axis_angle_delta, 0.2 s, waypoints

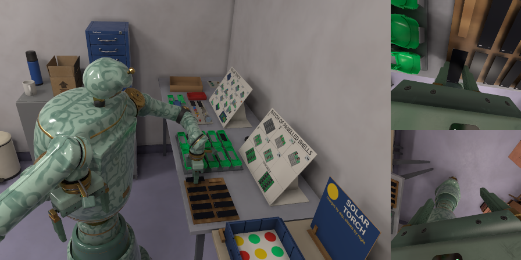R 238 -364 317, 1 1 -100, -43 -90 -1, 110. L 394 210 37, 1 0 -100, 40 -92 0, 31. Base. Camera 601 -789 895, -19 84 -51, 97 25 6

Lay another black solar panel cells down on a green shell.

right position: 0.0 0.0 0.0
left position: 0.0 1.3 3.2; rotation: 0.00 0.01 -1.00 3.0; gripper: 2.5
